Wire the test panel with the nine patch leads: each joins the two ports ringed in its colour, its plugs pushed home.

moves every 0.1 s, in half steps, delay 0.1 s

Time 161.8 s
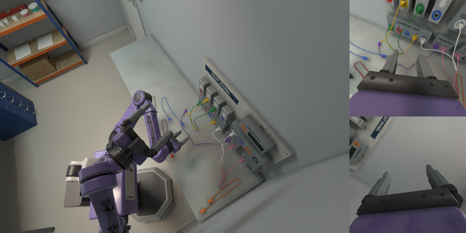C563 R478611305562516577450432554094e428676226 L487747347559549565574500433050e430711389

L452468661498462501500
L455484662498462501500
L457508661500464500500
L459534656500464500500
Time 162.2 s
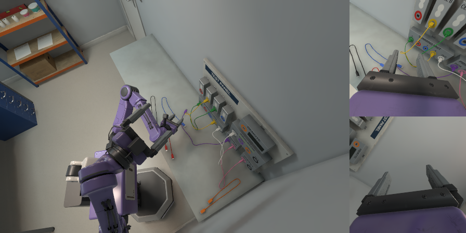C563 R478611305562516577450432554094e428676226 L479741374543550575587500450050e410710400

L465570637501466502500
L476602612501470502500
L498630579501478502500
L519644553
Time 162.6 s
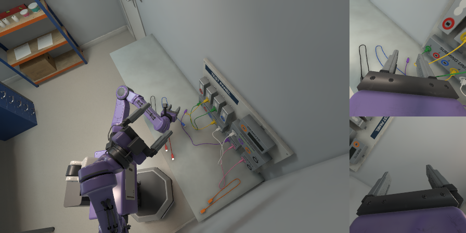C563 R478611306562516577450433554094e428676226 L474753396528550582594500467050e397722408

L539646537
L547640530500498500500
L548622528
L542604523
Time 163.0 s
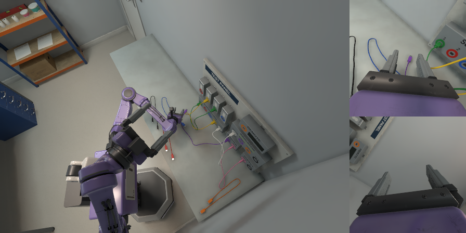C563 R478611305562516577450432554094e428676226 L480778403524550583596501471050e402729409

L534580518
L525558510
L515534505
hold
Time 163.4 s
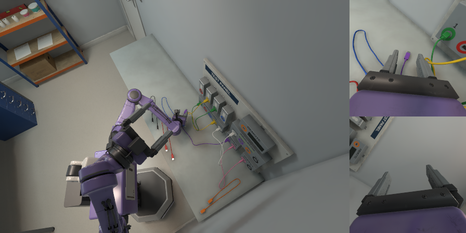C563 R478611306562516577450432554094e428676226 L486791406524550583596501471050e409732408

hold
hold
hold
L506514517500500500485
L512528534502502499500
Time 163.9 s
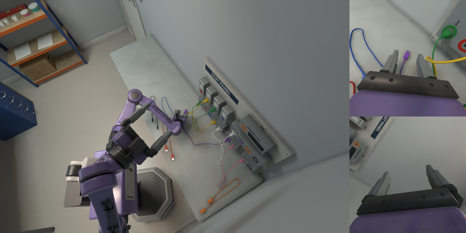C563 R478611306562516577450432554094e428676226 L486792406525550583596500471050e410733407

L516544545
L515552543499502498500
L511550530499502498500
L506542517
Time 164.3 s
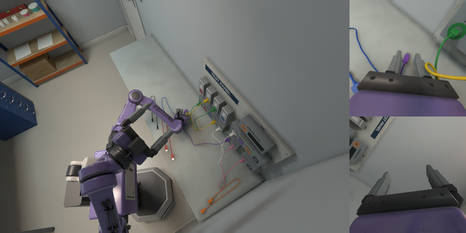C563 R478611306562516577450432554094e428676226 L488798413525550583596500470035e410735408

L502524506
L501512502
hold
L500502500500500500465
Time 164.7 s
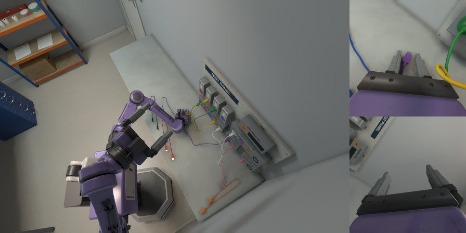C563 R478611305562516577450432554094e428676226 L489803415526550583595500470035e411737408

hold
hold
hold
hold
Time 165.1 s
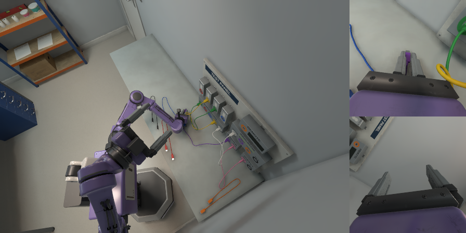C563 R478611305562516577450432554094e428676226 L489803415526549583595500470015e411737408

hold
hold
hold
hold
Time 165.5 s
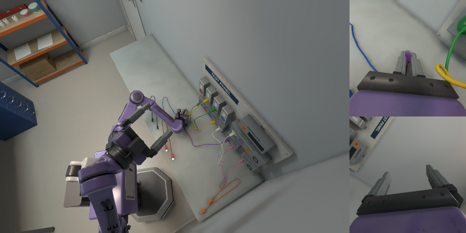C563 R478611305562516577450432554094e428676226 L489803415526549583595500470015e411737408

hold
hold
hold
hold
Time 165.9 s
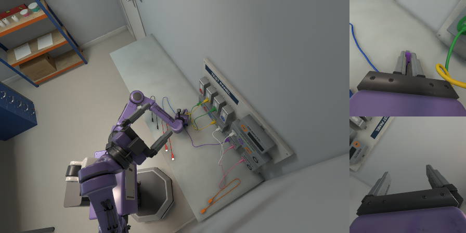C563 R478611305562516577450432554094e428676226 L489803415526549583595500470015e411737408

L490480495
L479452488
L466416480
L453390476
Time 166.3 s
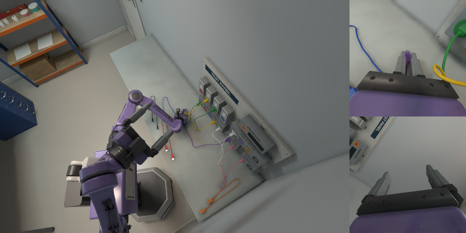C563 R479611306562516577450432554094e428676226 L487799414527550583595500470015e409736408

L445370470
L443358469
L447350470
L458346470501502502500
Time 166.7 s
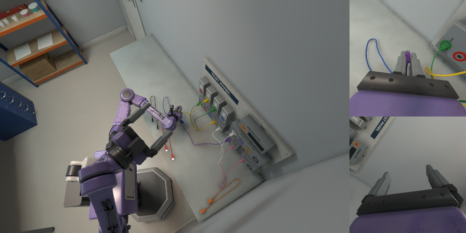C563 R478611306562516577450432554094e428676226 L478777409527550582595499469015e397736411

L474344467501508502500
L489342462501514502500
L507346449500522500500
L523352433500528500500e523434486
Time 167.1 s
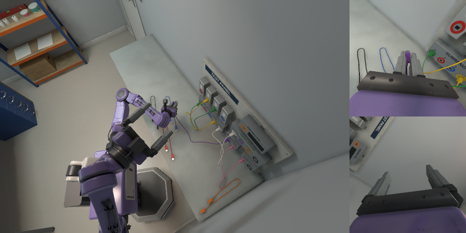C563 R478611306562516577450432554094e428676226 L474751403531550581593500464015e392733411

L541370411502532499500
L559390395502536499500
L576418378502536499500
L588440370500534500500
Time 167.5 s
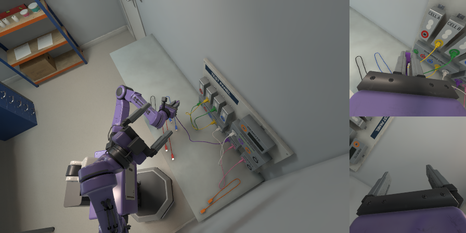C563 R478611306562516577450432554094e428676226 L481729388546550574585500447015e397720407

L594464363499532498500
L600480361497530499500
L602496362497528499500
L606506366499526498500
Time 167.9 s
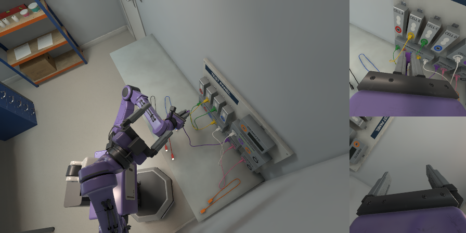C563 R478611305562516577450432554094e428676226 L497722365558550564574500433015e413708398

L606514367499524498500e608498420
L609520369499524498500
L612526372499522498500
L614534377499522498500
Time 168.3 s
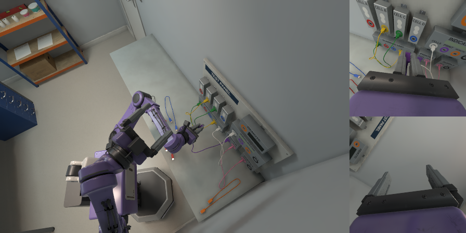C563 R478611305562516577450432554094e428675226 L515724342566550556564500424015e431706384

L618540382499522498500
L622544394499522498500
L625550420499522498500
L623556451499520498500
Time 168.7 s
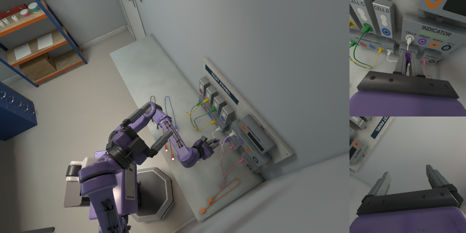C563 R478611305562516577450432554094e428675226 L535730323572550547555500416015e446711367

L609558490499516498500
L591554517
L566544530501504497500
L545532527
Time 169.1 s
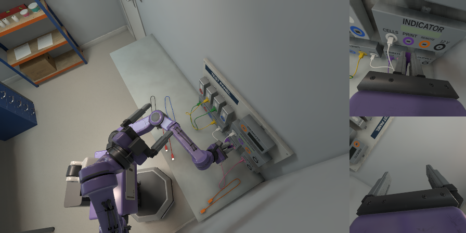C563 R479611305562516577450432554094e428675226 L553740320576551541548500412015e454721359

L525518517
L512508509
hold
hold
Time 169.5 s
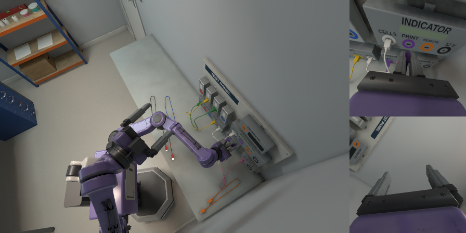C563 R478611305562516577450432554094e428675226 L557743323576550541548500412015e455724358

L501500502
hold
L503500501
L511500507
L521500512
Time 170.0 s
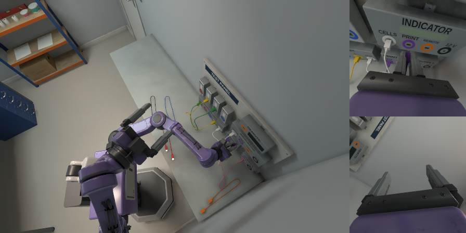C563 R478611305562516577450432554094e428675226 L558743323576550541548500412015e455724358

L526500514502500499500
L524500513501500497500
L521500512
L516498509
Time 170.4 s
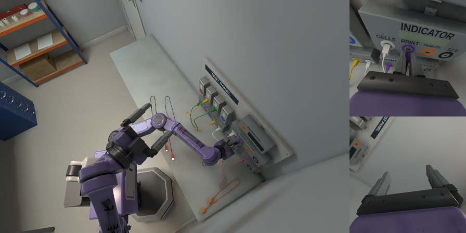C563 R479611305562516577450432554094e428675226 L562743325577549542548500412015e456725356

L516498509
L516498509
L519500510
L521500512
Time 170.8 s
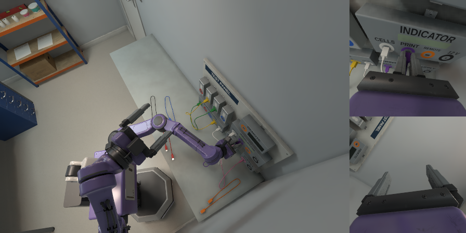C563 R478611305562516577450433554094e428675226 L564743326576550541548500412015e457726355

L522500514
L522500514
L521500512
L519500510
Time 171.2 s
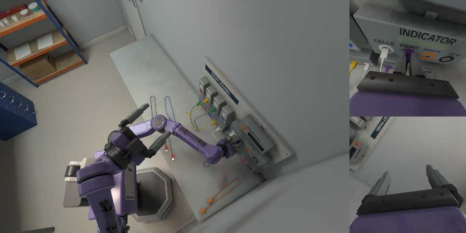C563 R477610305562516577450433554094e428675226 L565743327576550541548500412015e457727354

hold
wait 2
L513500508
L508500506
L503500503
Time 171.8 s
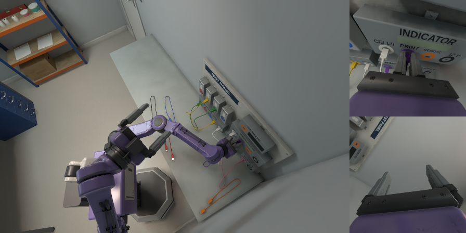C563 R477610305562516577450433554094e428675226 L565743327576550541548500412015e457727354

L498500501
L497500499
L496500499
hold
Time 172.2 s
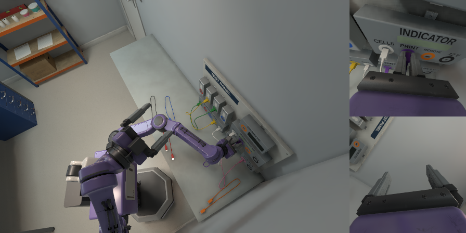C563 R479611306562516577450432554094e428675226 L565743327577549542548500412015e457726355

hold
hold
hold
L495498498501500502518
hold
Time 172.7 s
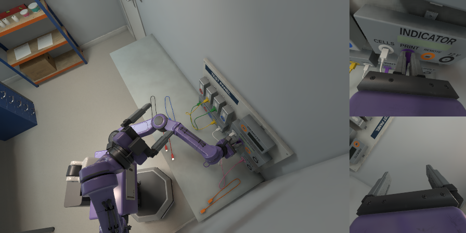C563 R479611305562516577450432554094e428675226 L565743327577548542548500412015e457726355

L497498499
L500500500
hold
hold
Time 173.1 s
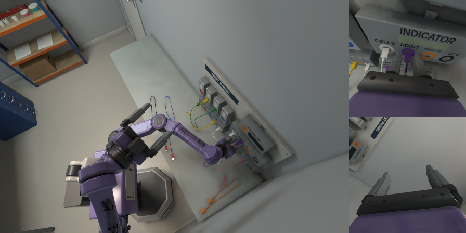C563 R478611305562516577450432554094e428675226 L564743327577549542548500412033e457726355

hold
hold
L477492489
L453486476
L423472461500504500500e483474536
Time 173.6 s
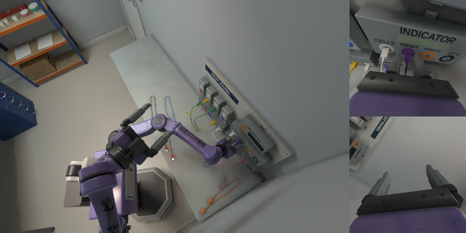C563 R478611305562516577450432554094e428675226 L564743326577549542548500412033e456726355

L399464453500512500500
L377466450498532501500
L365478452499552503500
L365494458499568503500
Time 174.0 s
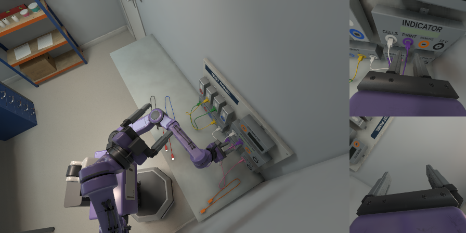C563 R479611305562516577450432554094e428675226 L548738319580549536541500409033e452721364

L371506465501574502500
L386514470501576502500
L402518475501572502500
L423518480499564503500
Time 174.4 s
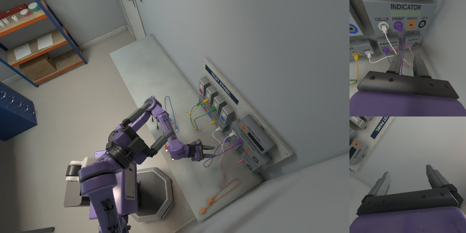C563 R478611306562516577450433554094e428675226 L526738312587549501501500400033e441725385

L442516484499554503500
L460510489500542500500
L476506492500530500500
L488502496500518500500
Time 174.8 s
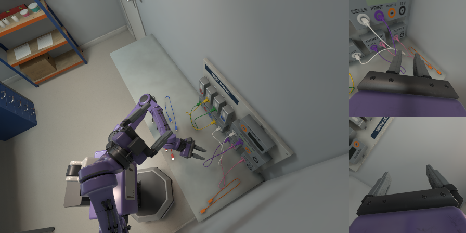C563 R478611306562516577450432554094e428675226 L515740309582550473468500405033e431733396

hold
hold
hold
hold
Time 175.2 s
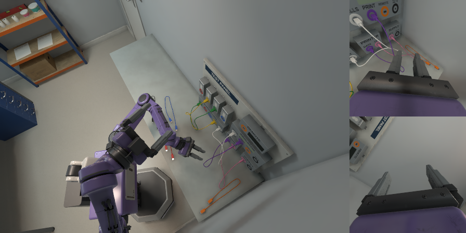C563 R478611305562516577450432554094e428675226 L513741309580550466461500408033e429734398

B500500504
B500500516
B500500533
B500500550
R496500508 L498500505 B500500562
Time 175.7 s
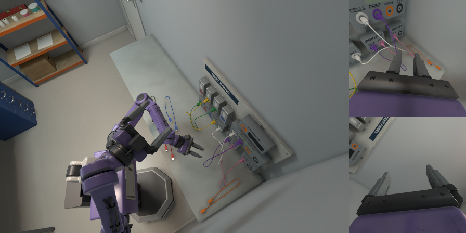C563 R477611309559516580448432552094e430675228 L512741314581550470465500406033e424734400

L498500505 B500500569
B500500570
B500500567
B500500558
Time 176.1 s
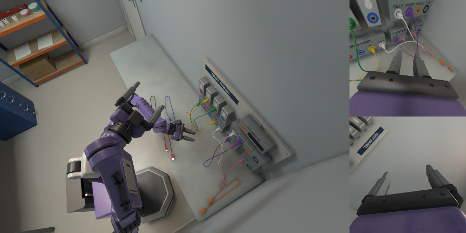C563 R468611329542516589439432541094e438675239 L502741340585550486484500401033e399734407

B500500545
B500500528
R503500497 L503500497 B500500512
R504500494
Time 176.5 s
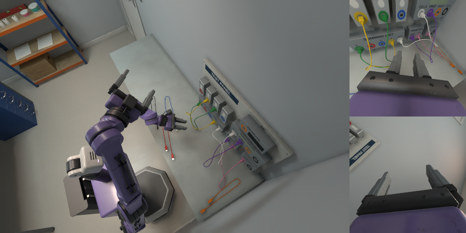C563 R460611341530516594434433532094e442675248 L491741357587550498497500400033e381734409

hold
L501498497
hold
hold
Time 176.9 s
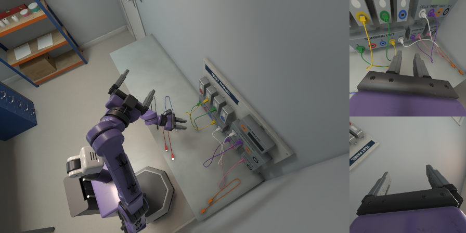C563 R461611340529516594434432532094e443675248 L492741356587550498498500400033e381734409

hold
hold
L499500498500502500517
L489502500500510500500
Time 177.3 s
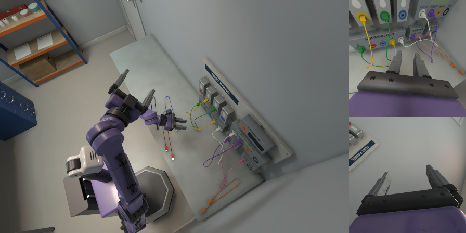C563 R460611340529516594434432532094e443675248 L492741357587550498498500400033e381734408

L475508500500522500500
L450516503500538500500
L426526507500552500500
L406538516500564500500
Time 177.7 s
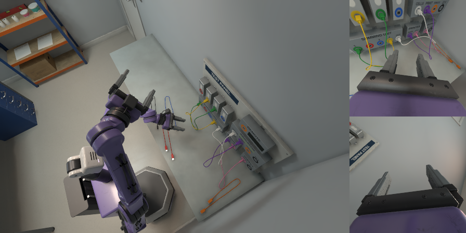C563 R461611340529516594434432532094e443675248 L488742356586550489487500401050e375736410

L399550527500570500500
L406562539498574501500
L422572551498574501500
L444584564497576499500
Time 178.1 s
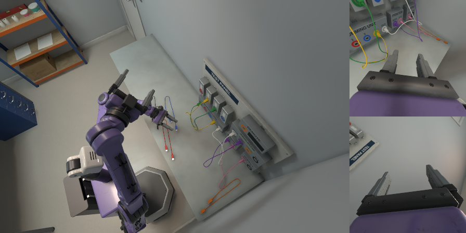C563 R460611341529516594433433532094e443675248 L472750360575551458450500413050e354742410

L465594576497576499500
L487602583497574499500
L503606586497570499500
L515606579499562498500e615540502
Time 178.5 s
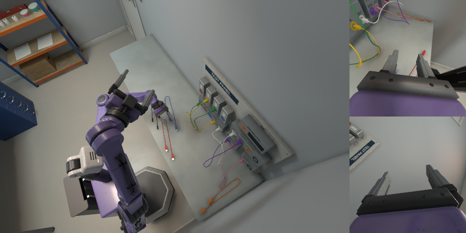C563 R460611340529516594434432532094e443675248 L464765373550551430418500442050e353746410

L520602569500554500500
L520592552501546502500
L517580536501538502500
L511564519501530502500
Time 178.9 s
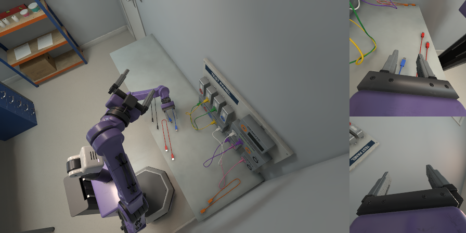C563 R460611341529516594434432532094e443676248 L467782385524550417404500472050e372752410

L507548508501520502500
L503528501502512499500
hold
hold
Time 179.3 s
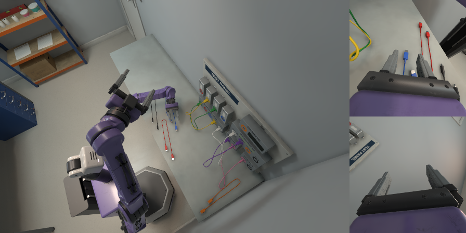C563 R461611341529516594434432532094e442676248 L469792388512550414401500486050e384754407

hold
hold
L505514483501500502479
L508530468
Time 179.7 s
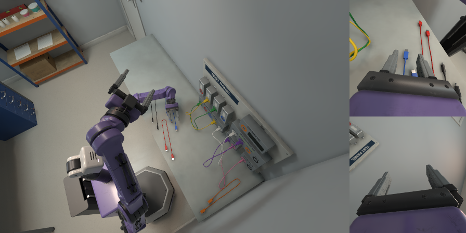C563 R460611341529516594434432532094e443676248 L469792388511550414401501487050e384754407

L508546455
L506552458498498501500
L504548469
L502540482
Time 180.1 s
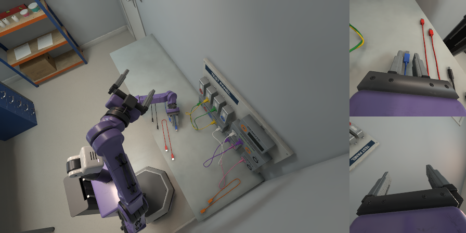C563 R460611340529516594434432532094e443676248 L470800381511550414401500487029e384757407

L500526494
L499514498
hold
L500502500503500501471
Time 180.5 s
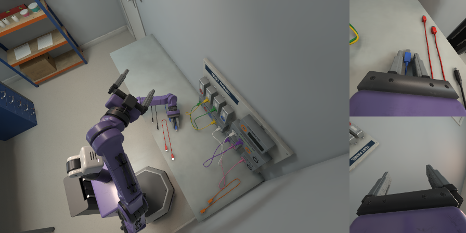C563 R460611340529516594434432532094e443676248 L470803380512549414401500487029e384759406

hold
hold
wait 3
L481486490
L464468481
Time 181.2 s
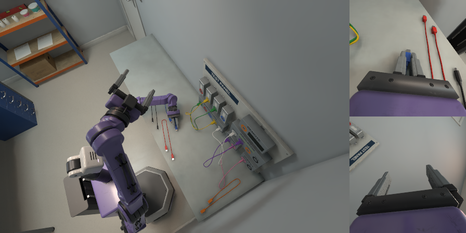C563 R460611340529516594434432532094e443676248 L470803380512550414401500486015e384759406

L447442470
L443424465498496501500
L455410461498476501500
L473404461498454501500
